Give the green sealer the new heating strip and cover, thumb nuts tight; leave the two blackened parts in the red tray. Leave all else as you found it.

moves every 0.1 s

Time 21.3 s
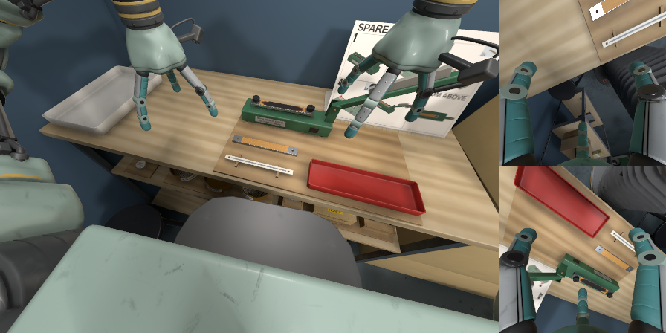C556 R555553319500600500402500520142t500418647i571541647m429541647e611518283 L455559329500600500598500480142t500582647i571459647m429459647e390522313

R500499499 L500499499
R500497499 L500497499
R500491499e499492501 L500491499e501492501
R500482499e500484501 L500482499e501483501
R500473498e499475501 L501473498e502475501
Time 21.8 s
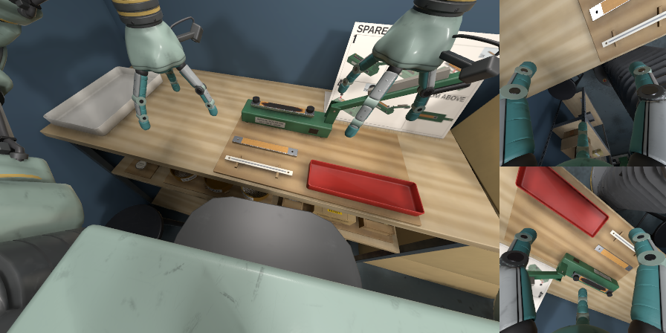C556 R555553319500600500402500520142t500418647i571541647m429541647e611517283 L455559329500600500598500480142t500582647i571459647m429459647e390521313

R500468498e498471500 L501467498e502471501
R500470498e499472500 L500469498e502473501
R500471499e499473501 L500471499e501473501
R500472499e499474501 L500472499e501473501
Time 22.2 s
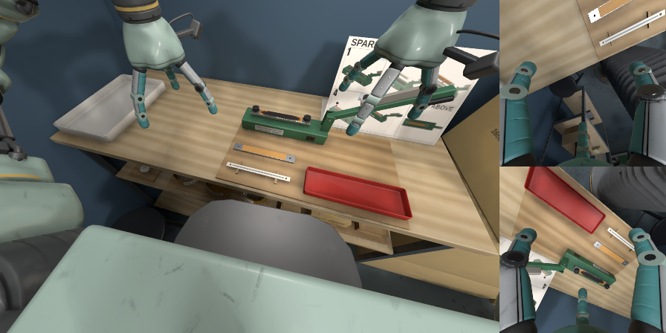C556 R555552319500600500402500520142t500418647i571541647m429541647e611516283 L455557329500600500598500480142t500582647i571459647m429459647e391521313

R500473499e499475501 L500473499e501474501
R500474499e499476501 L500474499e501475501
R501475498e500477501 L500475499e501477501
R501479499e501480502 L501479499e501479502
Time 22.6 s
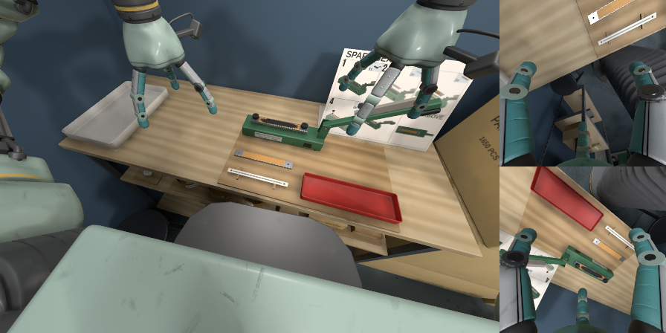C556 R555552319500600500402500520142t500418647i571541647m429541647e611516283 L455557329500600500598500480142t500582647i571459647m429459647e391520312

R500486499e501486502 L501486498e500485503
R500494499
L500498499
hold
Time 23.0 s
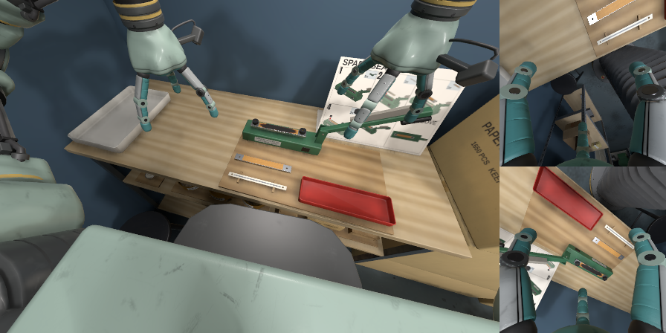C556 R555554319500600500402500520142t500418647i571541647m429541647e611518283 L455560329500600500598500480142t500582647i571459647m429459647e390522313

hold
hold
hold
B499500496
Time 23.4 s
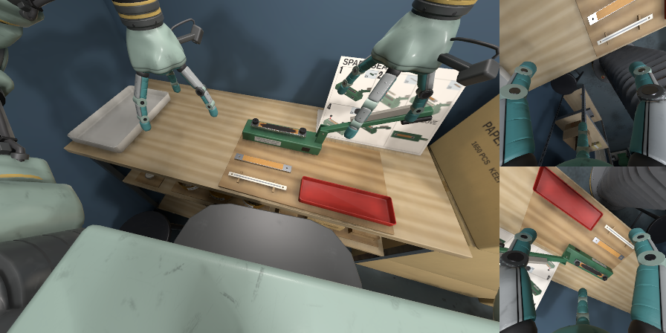C556 R555554319500600500402500520142t500418647i571541647m429541647e611518283 L455559329500600500598500480142t500582647i571459647m429459647e390522313

B497498485
B495497472
B492496459
B490495448
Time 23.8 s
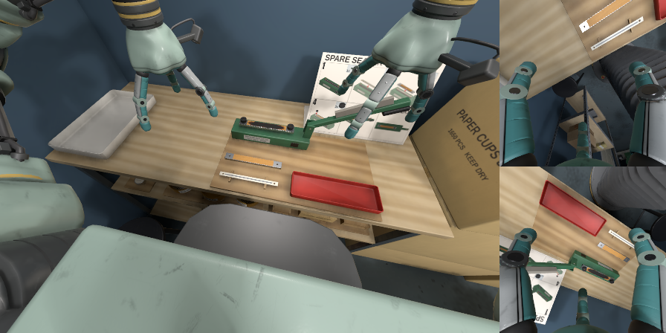C556 R556554319500600499402500520142t500418647i571541647m429541647e610518285 L455559329500600500598500480142t500582647i571459647m429459647e389522311

B488494438
B486493431
B485493426
B485493423
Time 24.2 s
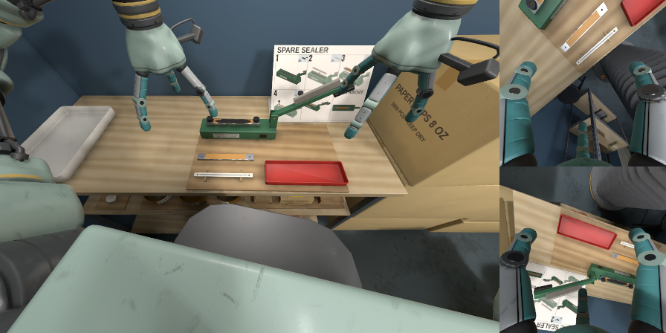C556 R555554319500600500402500520142t500418647i571541647m429541647e609518287 L455559329500600500598500480142t500582647i571459647m429459647e387522310

B485493423
B485493426
B486494431
B488494439
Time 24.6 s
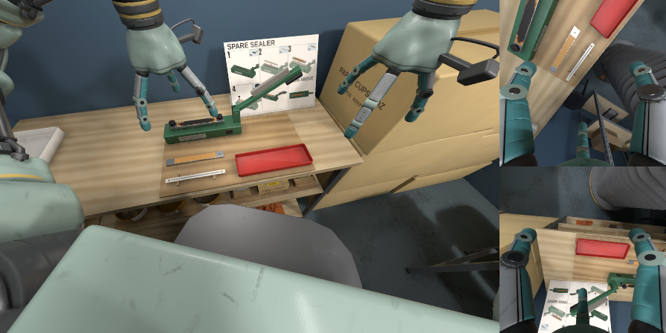C556 R555554319500600500402500520142t500418647i571541647m429541647e609518286 L455559329500600500598500480142t500582647i571459647m429459647e388522311

B490495448
B492496460
B495497472
B497498486
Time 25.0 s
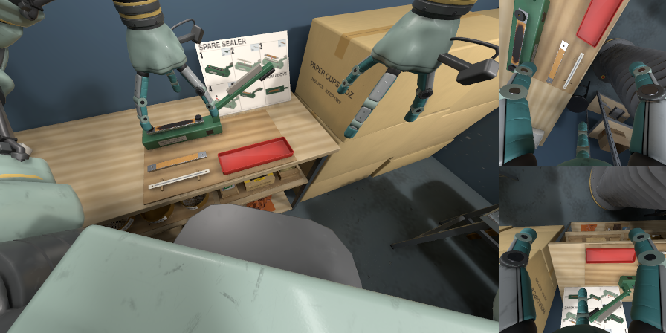C556 R555554319500600500402500520142t500418647i571541647m429541647e610518284 L455559330500600500598500480142t500582647i571459647m429459647e389522313

hold
hold
hold
hold
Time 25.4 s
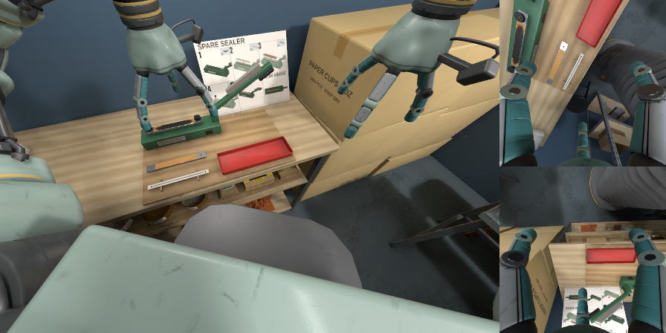C556 R555554319500600500402500520142t500418647i571541647m429541647e611518283 L455559329500600500598500480142t500582647i571459647m429459647e391522313

hold
L498499500500501500500t500499500i499501500m501500500
L485501509500505500500t500491500i492505500m508505500
L469504520500510500500t500488500i490506500m510506500
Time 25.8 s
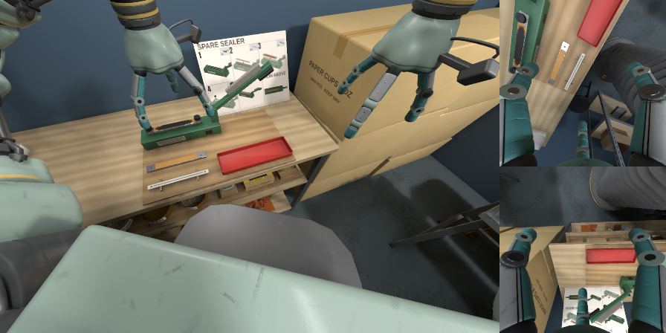C556 R555554319500600500402500520142t500418647i571541647m429541647e611518283 L452560331500600500597500477136t500576647i566462647m434462647e389522312

L453507530500516500500t500489500i490505500m510506500
R499499499 L443508536500519500500t500492500i491505500m509505500
L438509539501521500500t500494500i490505500m510505500
L437509540501521500500t500495500i490506500m510505500
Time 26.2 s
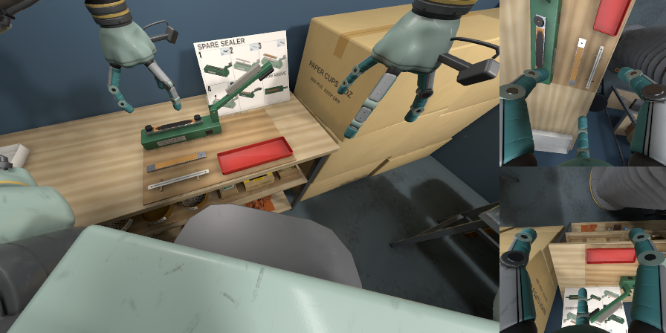C556 R555554319500600500402500520142t500418647i571541647m429541647e611518283 L433563344501600499590499456111t500565647i554469647m446469647e380524304

L438509540501522500500t500495500i491506500m509506500
L439509540501522500500t500493500i490506500m509506500
L439510540501522501500t500492500i490506500m510506500
L440514538501522501500t500492500i490506500m510506500
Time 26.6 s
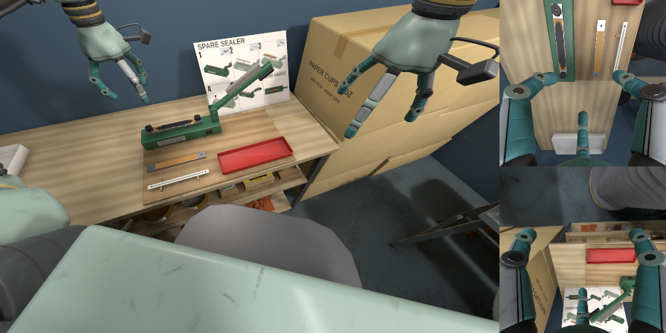C556 R555554319500600500402500520142t500418647i571541647m429541647e611518283 L411567359501600499575499434087t500557647i542476647m457475647e376525300

L445525535501524501500t500492500i490506500m510506500
L454539530501526501500t500492500i489506500m511506500
L470555520501526501500t500492500i489506500m511506500
L484564510501524501500t500489500i489506500m511506500
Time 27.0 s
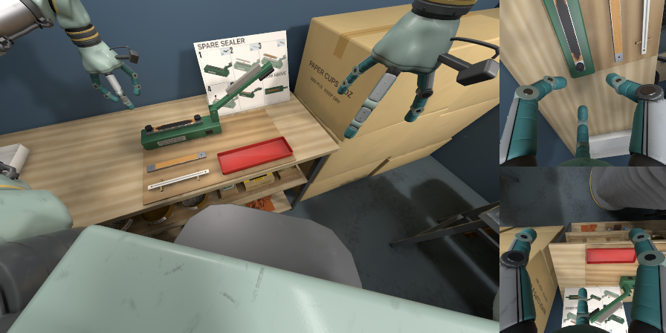C556 R555554319500600500402500520142t500418647i571541647m429541647e611518283 L396582368500600499552499415062t500547647i530483647m470482647e375530301

L495559502501519500500t500488500i495503500m505503500
L500547499501514500500t500488500i495503500m505503500
L502529498501509500500t500487500
L501515498t500496499i493504498m507504498
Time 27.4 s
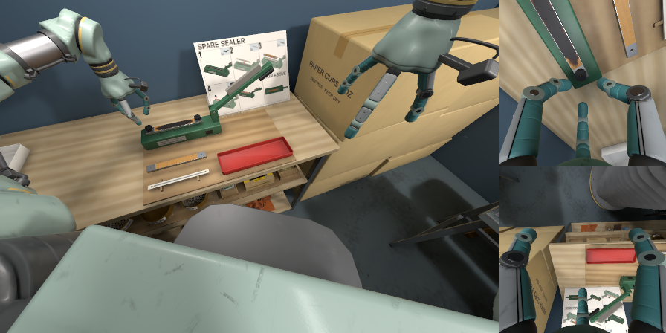C556 R556554319500600500402500520142t500418647i571541647m429541647e611518283 L395598369500600500537500407042t500531647i524486647m476486647e374538301

Lt500487495i481511491m519511491
L501500499t500496499i496502499m504502499
Lt500489497i491505496m509505496
Lt500502502i510494504m490494504
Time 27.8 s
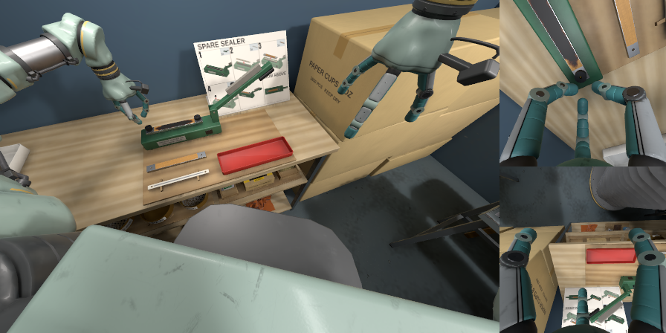C556 R556554319500600500402500520142t500418647i571541647m429541647e611518283 L395599369500600500537500407020t500522644i513492643m486492643e373539301

Lt500503502i509495503
hold
L501498498500501500500
hold
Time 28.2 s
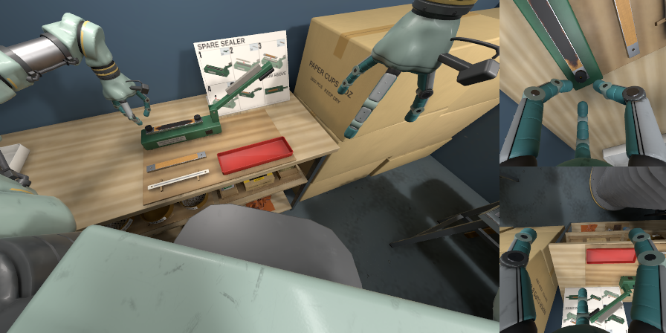C556 R556554319500600500402500520142t500418647i571541647m429541647e611518283 L395599369500600500536500407037t500527647i523487646m477487646e373539301

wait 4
L501497498
hold
L502497498
hold
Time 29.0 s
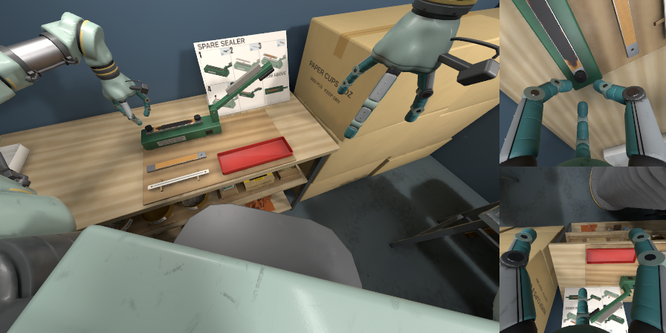C556 R555554319500600500402500520142t500418647i571541647m429541647e611518283 L395599369500600500536500407037t500527647i523487646m477487646e373539301

hold
hold
L504500500
L507504502
L507514501500505500500
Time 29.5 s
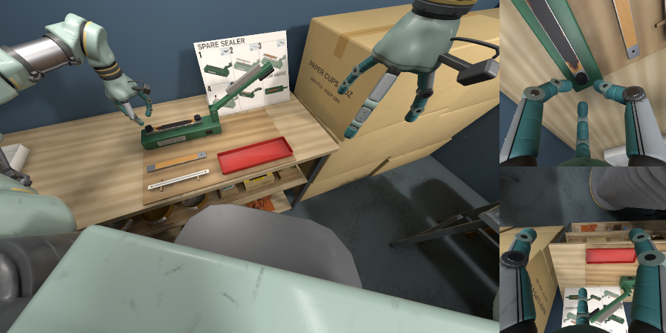C556 R556554319500600500402500520142t500418647i571541647m429541647e611518283 L396600369500600500536500407037t500527647i523487646m477487646e374539302

L504523500500510500500
L501527499500513500500e503506504
L501526499500513500500e506495506
L501518498500510500500e507488506
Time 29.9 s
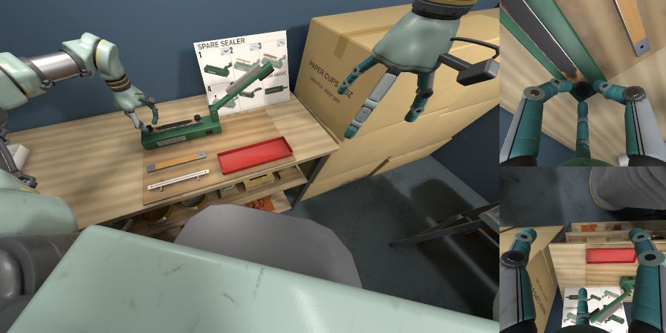C556 R555554319500600500402500520142t500418647i571541647m429541647e611518283 L397610369500600499522499402037t500527647i523487646m477487646e375540303

L501509498e507486505
L500503498
L500500499501501500500
hold
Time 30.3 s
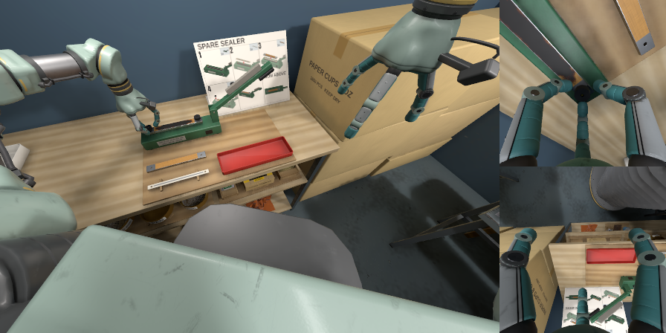C556 R555553319500600500402500520142t500418647i571541647m429541647e611518283 L397612369500600500518500402037t500527647i523487646m477487646e376537303

hold
hold
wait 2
Lt500495500i496502500m503502500
hold
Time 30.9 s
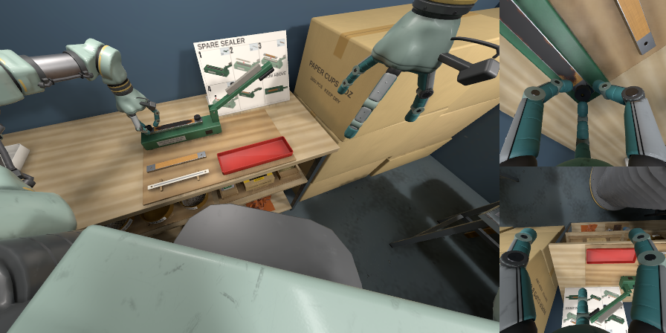C556 R555553319500600500402500520142t500418647i571541647m429541647e611518283 L397612370500600500518500402034t500524647i522488646m478487646e376537303

Lt500495500i496502500m504502500
Lt500495500i496502500m504502500
Lt500495500i496502500m504502500
L500499499500499500500t500495500i496502500m504502500
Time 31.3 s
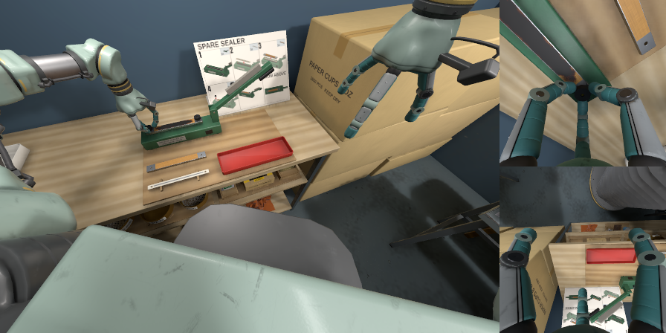C556 R555553319500600500402500520142t500418647i571541647m429541647e611518283 L397612370500600500518500402024t500519647i517490646m482489647e376537303

Lt500499500i496502500m499500500
Lt500498499i499501499m501501499
Lt500490495i489507494m512507494
L501499499500496501500t500483491i481511488m521512488
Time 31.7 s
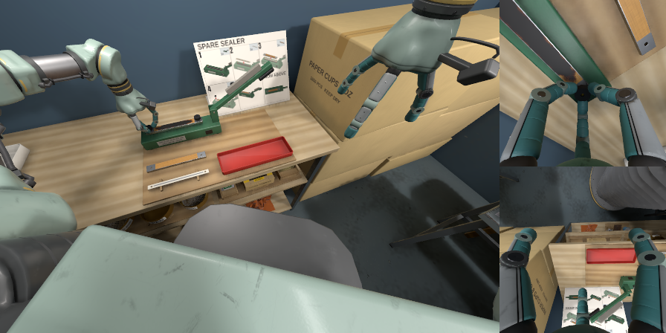C556 R555553319500600500402500520142t500418647i571541647m429541647e611518283 L396612370500600500519500402020t500518646i516491646m483490646e376537303

L501498498500476501500t500483491i480511488
L501498498500453500500
L501498499500436500500t500484492m518512489
L501498499500431500500
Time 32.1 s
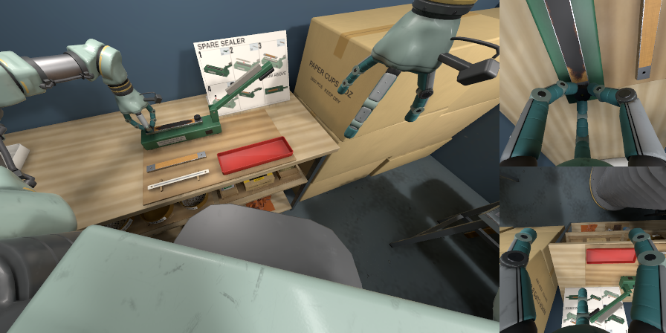C556 R555553319500600500402500520142t500418647i571541647m429541647e611518283 L397612370500600500568500426019t500517646i515492646m484490646e376538303

L501497498500429500500t500483491i479511487m519513488e502502503
L501498498500429500500t500481490i477513485m522515486
L501498498500428500500t500479488i474514482m525516483
L501498498500428500500t500478488i473515481m526517482
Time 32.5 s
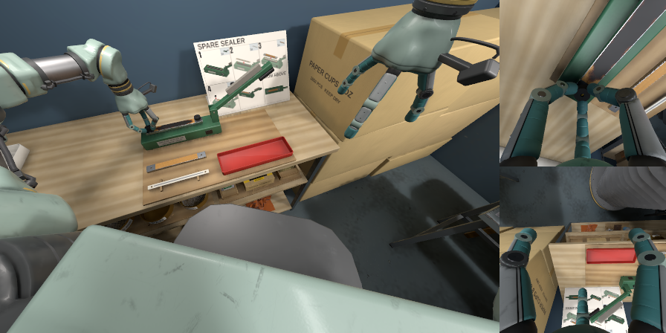C556 R556554319500600500402500520142t500418647i571541647m429541647e611518283 L397612370500600500600500503019t500516646i515491646m485490645e375539303

L501497498500429500500
L501497497500429500500
L501497497500429500500
L501498497500428500500e502502503
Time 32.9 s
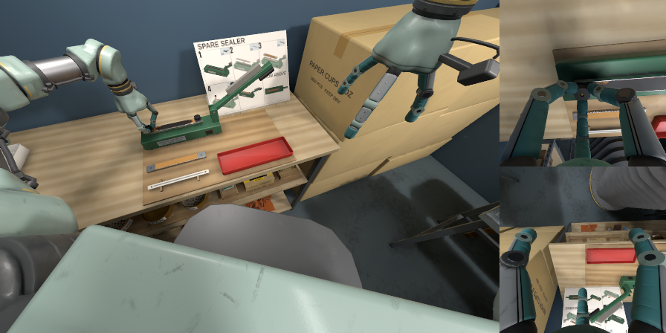C556 R556554319500600500402500520142t500418647i571541647m429541647e611518282 L397612369500600500563500578019t500517646i516492646m485490645e375541302

L501497498500428500500
L501497497500429500500
L502497498500429500500
L502498497499429500500i472513481m524516483
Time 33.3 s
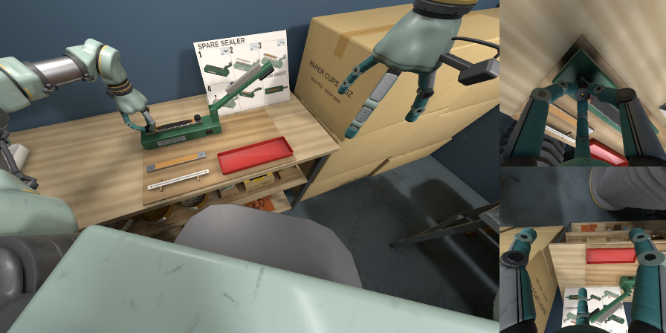C556 R556553319500600500402500520142t500418647i571541647m429541647e611518282 L396612370500600501493500600019t500517646i516492645m485491645e374541302

L502498498499428500500
L502497498500429500500
L502497498500429500500
L502497498500429500500e502502502
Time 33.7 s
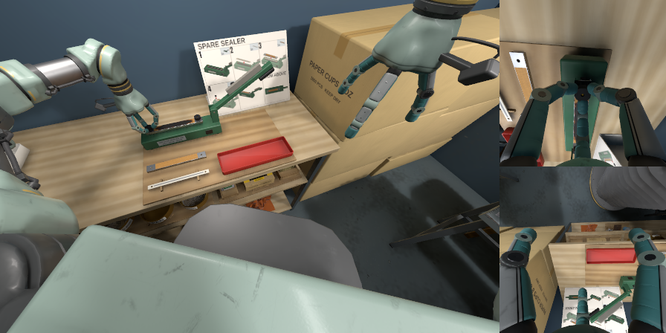C556 R556553319500600500402500520142t500418647i571541647m429541647e612518283 L397612370500600500414500550019t500517646i515491645m484491645e374543302

L502498498500428500500
L502497498500428500500
L502497498500429500500
L502497498500429500500
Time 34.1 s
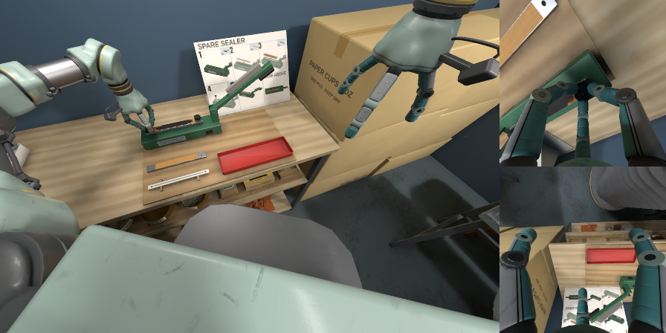C556 R556553319500600500402500520142t500418647i571541647m429541647e612518283 L397612369500600500406500467019t500517646i514491645m484491646e374544302

L502498499500429500500
L502498499500429500500
L501498499500429500500i474515482m526515482
L501497499501432500500
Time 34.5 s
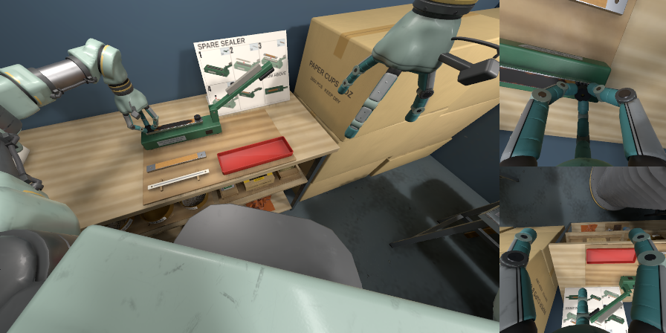C556 R556553319500600500402500520142t500418647i571541647m429541647e611518283 L397612370500600499463499407019t500517646i514491645m484491646e374547303

L501497499501448500500
L501498499501467500500
Re499500501 L501498499500482500500e503518503
L501497499500487500500e504529503
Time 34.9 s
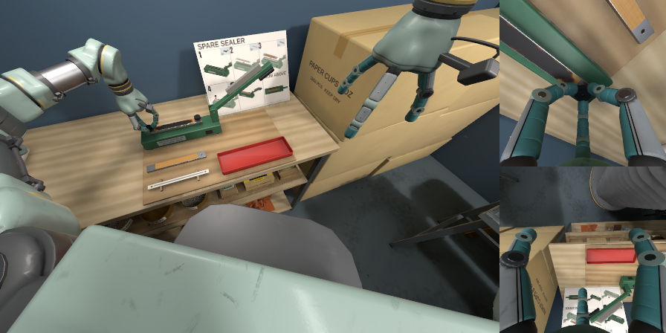C556 R556553319500600500402500520142t500418647i571541647m429541647e611518283 L397612370500600500503500400019t500517646i514491645m484491646e374549302

L501497499500488500500e505535503
L501497499500488500500e506530503
L501497499500488500500e507526504
L501497499501488500500e507525503
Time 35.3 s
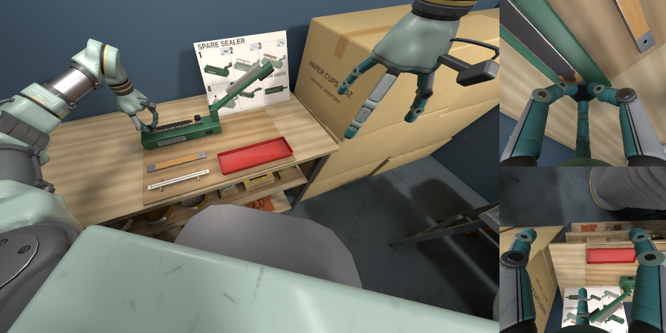C556 R556554319500600500402500520142t500418647i571541647m429541647e611518283 L397612369500600499518499402019t500517646i514491645m484491646e375560303

L501497499501487500500e508523504
L500497498501487500500e508521504
L500497498500488500500
L500498498500489500500
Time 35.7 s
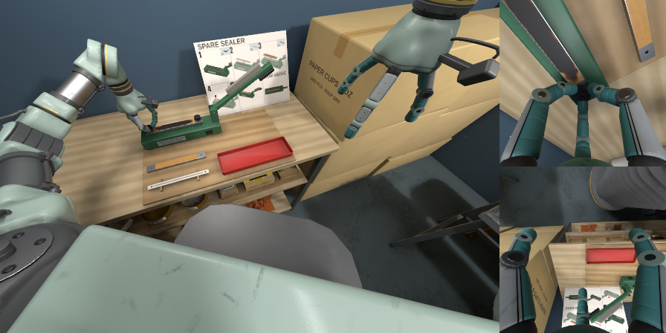C556 R556554319500600500402500520142t500418647i571541647m429541647e611518283 L397612369500600500533500405019t500517646i515491646m484491646e377568303

hold
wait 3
Lt500486493i484510490m517510491
Lt500498499i497502499m503502499
Lt500501500i501499500m499500500
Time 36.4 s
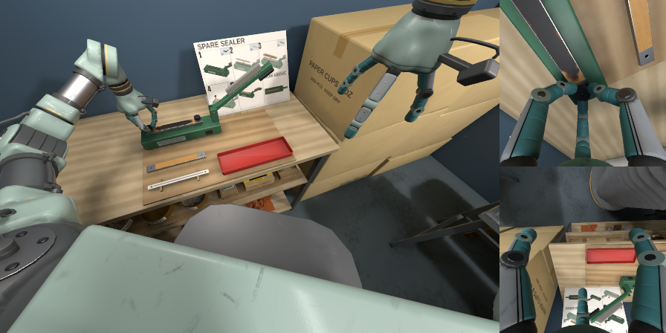C556 R555554319500600500402500520142t500418647i571541647m429541647e611518283 L397612369500600500537500407021t500518646i516491646m483490646e377569303

L501498499500504500500t500502500i502499500m498499500
L501498499500524500500t500503500i502499500m497498500
L501498499500548500500t500505500i503498500m496498500
L501498499500564500500t500505500i503498500
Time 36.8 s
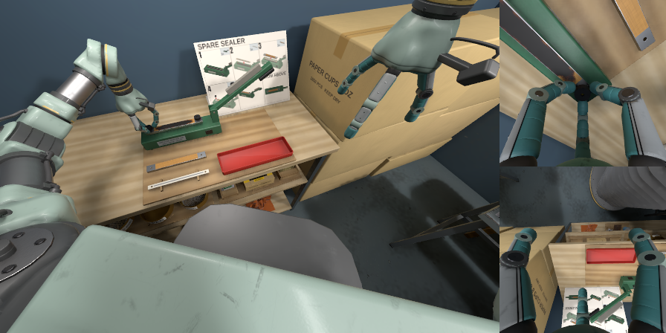C556 R555554319500600500402500520142t500418647i571541647m429541647e611518283 L397612370500600500503500400029t500522646i519489646m480488646e377568303

L501498498500570500500i503498500
L501498498500571500500
L501498498500571500500
L501498499500571500500
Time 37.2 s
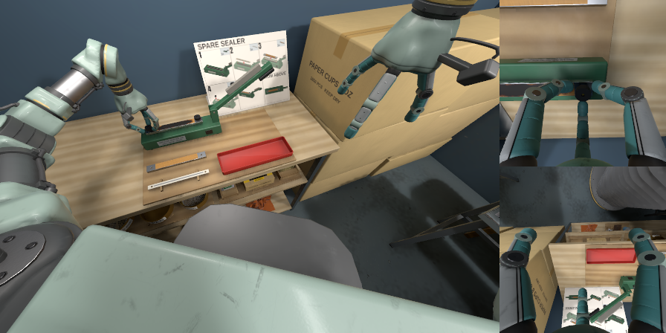C556 R555554319500600500402500520142t500418647i571541647m429541647e611518283 L397612369500600500426500433033t500525646i521488646m479488646e375563303

L500498499500571500500
L500498499500571500500
L501498499500571500500
L501498498500571500500
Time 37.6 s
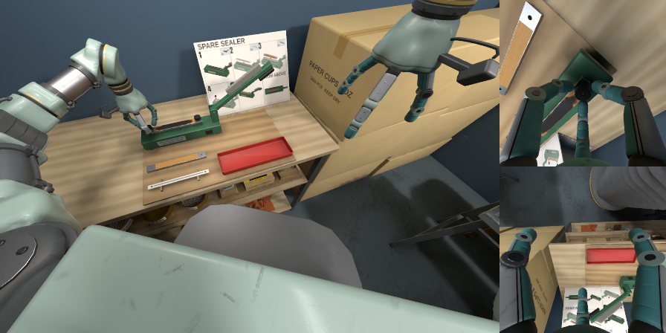C556 R555554319500600500402500520142t500418647i571541647m429541647e611518283 L397612370500600500401500512033t500525646i521488646m479488646e375560303

L501498498500571500500
L501498498500571500500
L501498499500571500500
L501498499500571500500
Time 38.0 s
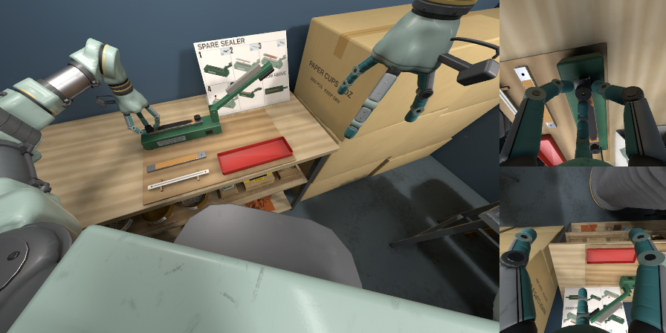C556 R555554319500600500402500520142t500418647i571541647m429541647e611518283 L397612369500600500444500583033t500525646i521487646m479488646e374556302

L501499499500571499500
L501498499500571499500
L500498499500572500500
L501498498501572500500
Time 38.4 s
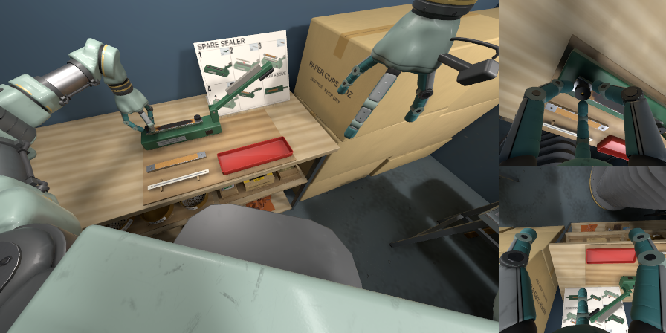C556 R556554319500600500402500520142t500418647i571541647m429541647e611518283 L397612370500600500527500596033t500525646i521487646m479488646e374554303

L501498498501571500500
L501498498500571500500
L501498499500571500500
L501498499500571500500
